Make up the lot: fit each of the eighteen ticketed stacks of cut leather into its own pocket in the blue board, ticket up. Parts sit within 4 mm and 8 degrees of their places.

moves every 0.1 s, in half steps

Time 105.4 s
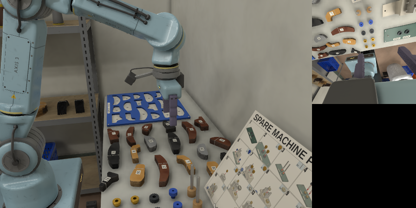C522 R503572417500600500517500401072e425497419

hold
R499502503
R498502505500498500500
R491508515500492500500
R482518529500486500487
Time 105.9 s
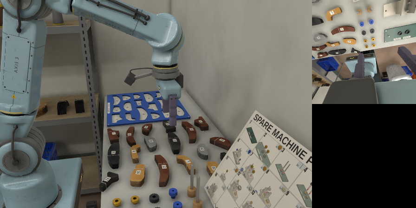C522 R502573419500600500519500402072e425497419

R470528549500478500500
R460538566500470500500
R450548583500460500500
R444556595500456500500
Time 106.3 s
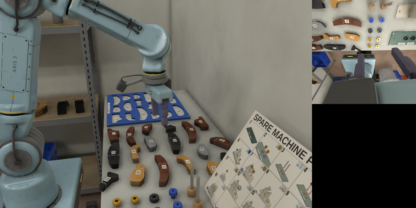C522 R494581432500600500540500408059e421496420

R440560601500454500500
R440558601500452500500
R438558601500452500500
R440558601500454500500
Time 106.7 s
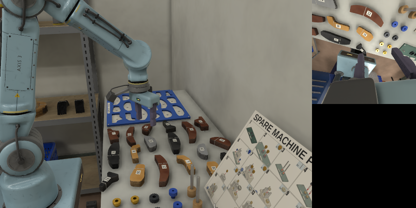C522 R481594454500600499570500428059e420496425

R440560601500454500500
R439558599501454502500
R439558599503452501500
R440558601502452499500
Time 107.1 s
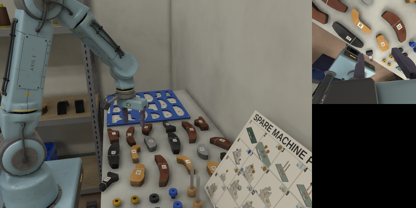C522 R467607476500600500590500457059e425499434

R442558600500454500500
R440560601500454500500
R440560601500454500500
R439558603500452500500
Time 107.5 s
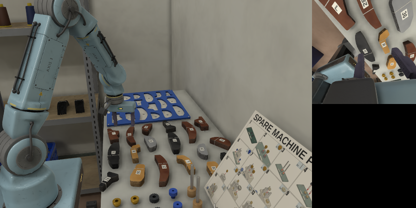C522 R456618494500600499599500487059e432506450

R446554594502456499500
R452550583503462501500
R460540566501470502500
R471530551500478500500
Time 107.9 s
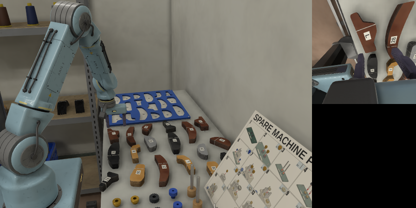C522 R443630515499600499598501521059e434514466

R481520532502484499500
R490514517502490499500
R497514508
R499516503
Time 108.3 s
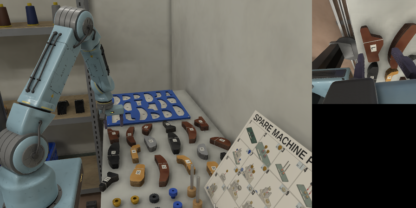C522 R440634520500600500596500529059e434518471

R500514500
R500510500
R500506500
hold
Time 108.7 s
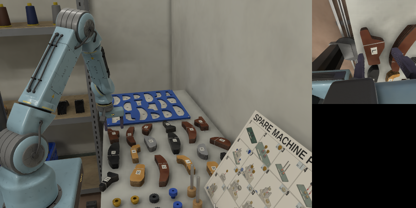C522 R440636520500600500596500529059e434519473

hold
R500502500
R499512498
R498524496
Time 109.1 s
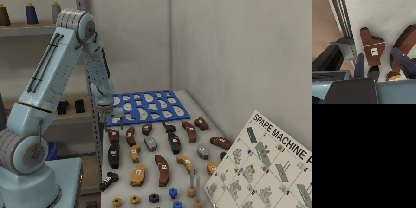C522 R440638520500600500596500529059e435520473

R499526498
R500522500
R500516500
R500512500
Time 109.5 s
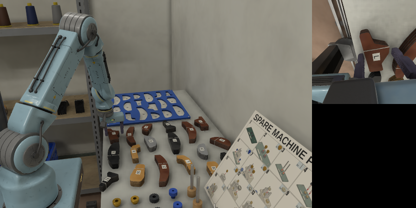C522 R439642520500600500596500529059e435522476

hold
hold
R500500500499500498482
hold
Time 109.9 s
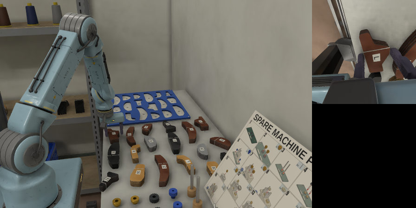C522 R440643520500600499596500529052e435523477

hold
hold
hold
hold
R500500500500500500490
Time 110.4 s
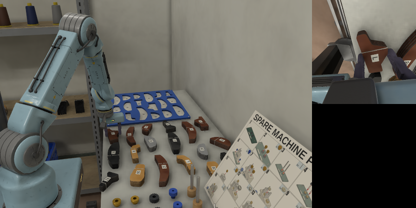C522 R440643520501600500596500529048e435523477

hold
hold
hold
hold
R500488500
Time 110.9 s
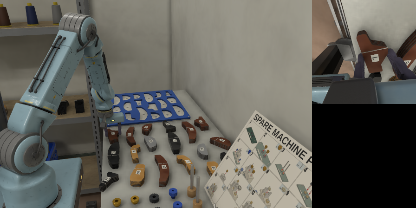C522 R440643520501600499596500529048e435523477

R500476500
R500464500
R500458500
R500460500
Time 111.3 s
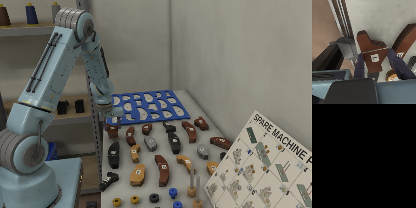C522 R440635520501600500596499528048e434519473

R500464500
R500474500
R500482500
R500492500
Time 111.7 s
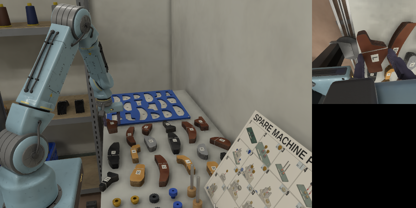C522 R440630520501600500596500528048e433516469

hold
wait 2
B500504500
B500512500
B500521500
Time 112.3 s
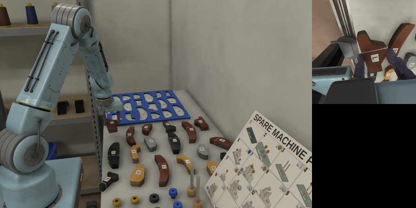C522 R439630522501600500596500528048e432516471

B500530500
B500538499
B500545499
B500551500
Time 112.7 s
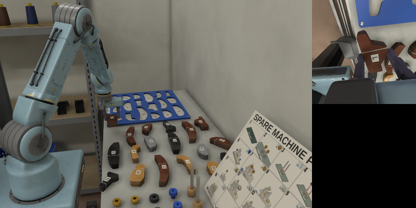C522 R437630537501600500596500528048e430516486

B499555500
B499560499
B500564499
B500567499
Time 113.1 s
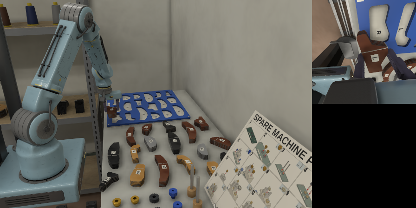C522 R433630562501600500596500528048e426515511

B500568500
B500568500
B499567499
B499566499
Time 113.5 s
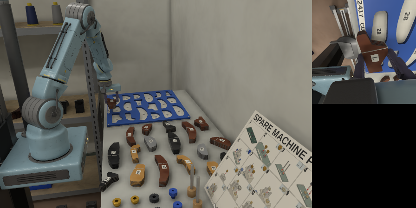C522 R428630591501600499596500528048e421516541

B500562499
B500558499
B499553500
B499546500
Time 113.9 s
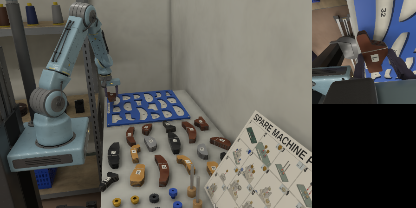C522 R424630617501600499596500528048e417516566

B500540500
B500533499
B500525500
B500516500
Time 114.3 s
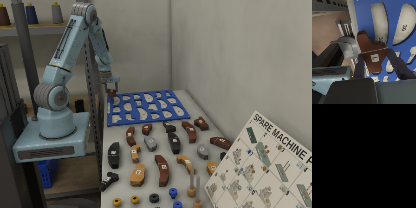C522 R422630631501600499596500528048e415516580

B500508500
hold
hold
hold
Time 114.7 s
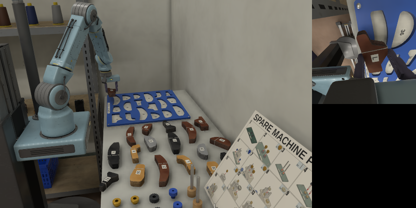C522 R422630633501600499596500528048e414516582

hold
R502500499500502500500
R506500498500506500500
R515500494500518500500
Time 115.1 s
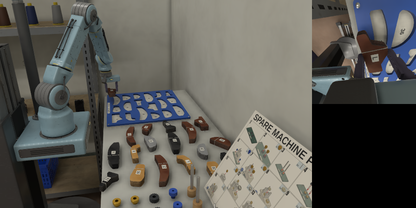C522 R422630633501600500596500527048e415516582

R524500490500530500500
R534498484500546500500
R544498480500560500500
R555500475500572500500
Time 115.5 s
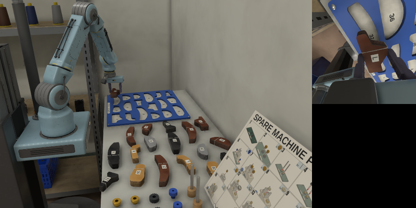C522 R429630630500600500600500493048e415515581

R560500473500578500500
R562500472500580500500
R564500471500584500500
R564500471500582500500
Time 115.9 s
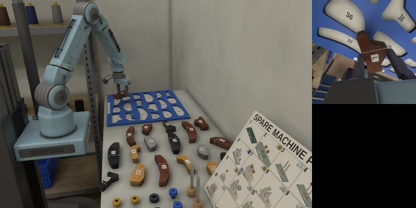C522 R443630624500600500578500437048e418515580

R564498471499582498500
R562500472499582498500
R562500472500584500500
R564500471500582500500
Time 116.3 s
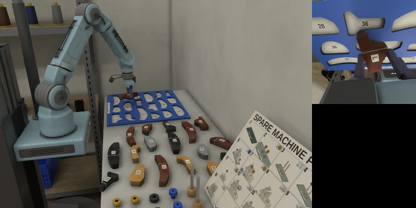C522 R455630619500600500533499406048e420517580

R564500471500582500500
R565500473500584500500
R562500472500582500500
R562500472500582500500
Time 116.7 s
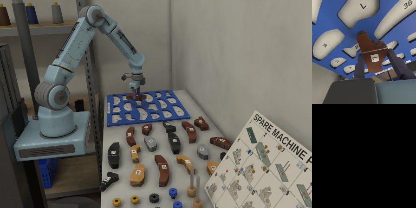C522 R469630613500600500471500404048e424520582

R562500472500582500500
R564500471500582500500
R562500472500580500500
R557500474500574500500
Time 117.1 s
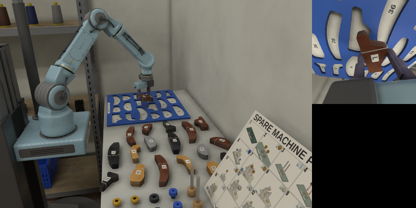C522 R484630606499600500416499445048e428524585

R547502478502562499500
R538504482502550499500
R527508487500536500500
R515510494500522500500
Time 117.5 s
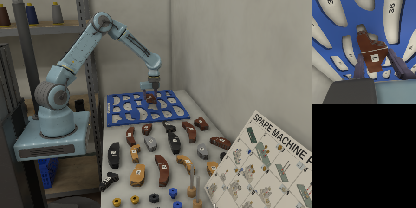C522 R493631602499600500402500481048e432529587

R507512497500510500500
R504516498500504500500
R502518499
R500516500
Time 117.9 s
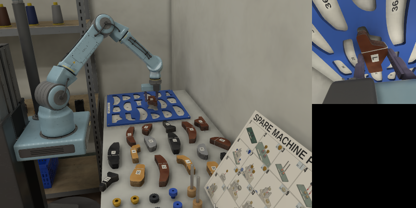C522 R494635602500600501401500487048e433531588

R500512500
hold
R500502500
hold
hold
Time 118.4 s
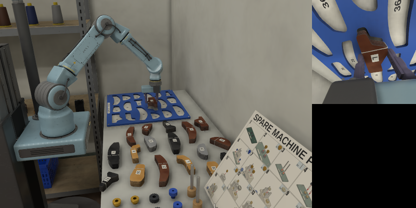C522 R494636602499600501401500486048e434532589

R501506502
R503512503
R503518501
R500518500
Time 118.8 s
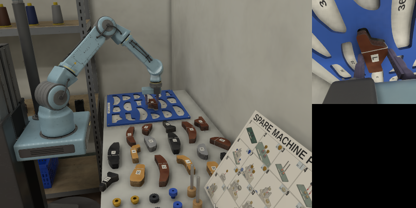C522 R494639602499600500401500486048e435533590

R500516500
R500512500
R500508500
hold
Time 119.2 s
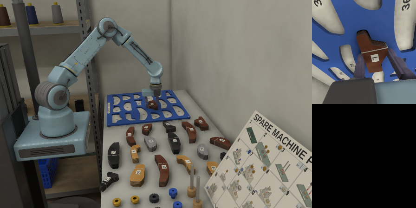C522 R494642602499600501401500486048e436535590

hold
R500500500
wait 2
R500500500500500500510
R500500500500500500506
hold
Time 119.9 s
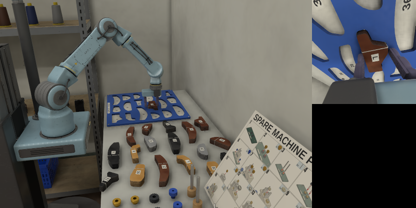C522 R494642602499600501401500486056e436535590

hold
R502494499
R504482500
R504470498
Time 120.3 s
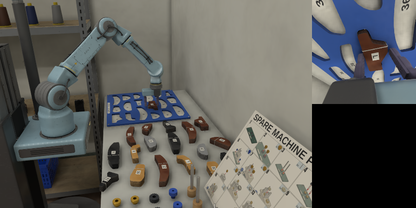C522 R495640602499600501401499486054e436534590

R502462495
R504466483498498501477
R510478466498496501500
R517490441500494500500
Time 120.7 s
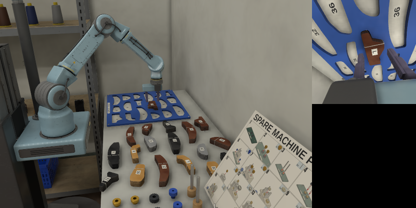C522 R496634600499600500401499485050e435530587

R521496420500492500500
R525500399500490500500
R530502384500488500500
R531500377500486500500
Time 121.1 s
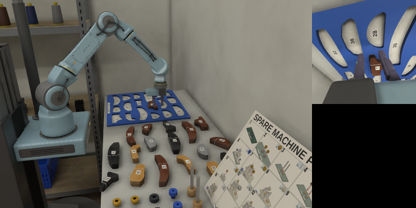C522 R502633577499600500403499478031e442527575

R531498377500486500500
R531500381500488500500
R527502392500490500500
R521504415500490500500
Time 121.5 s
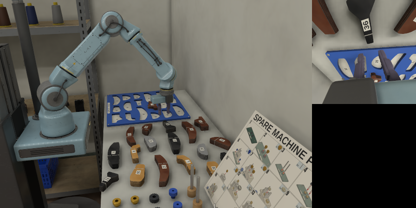C522 R508633555499600500405499469031e450526560

R516506435498492501500
R512508456
R506510474499498498500
R504512488
